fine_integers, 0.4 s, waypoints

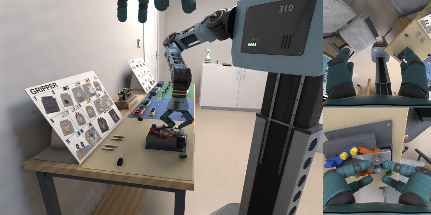R 299 -215 63, 15 13 -98, -67 74 0, 19, tips 19 -18 109, 19 18 109, -19 17 109, -19 -17 109. L 563 87 448, 0 0 -100, 0 -100 0, 112, tips 19 66 131, 19 -66 131, -19 -66 131, -19 66 131. Base. Camera 695 350 401, -47 -82 -33, -87 50 0
29900,-21510,6316,-10595,27551,1065,1897,1862,-1752,10914,1857,1764,10939,-1857,1701,10911,-1857,-1699,10860,56277,8657,44774,-31400,-15,46,11170,1857,6611,13104,1857,-6609,13103,-1857,-6608,13104,-1857,6615,13101,0,0,0

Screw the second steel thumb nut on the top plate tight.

27823,-20841,6327,-23574,18691,2383,1943,1861,-1748,10911,1857,1772,10930,-1857,1723,10928,-1857,-1663,10834,56355,8744,44751,-31410,-16,32,11170,1857,6611,13104,1857,-6609,13103,-1857,-6608,13104,-1857,6615,13101,9,1,3
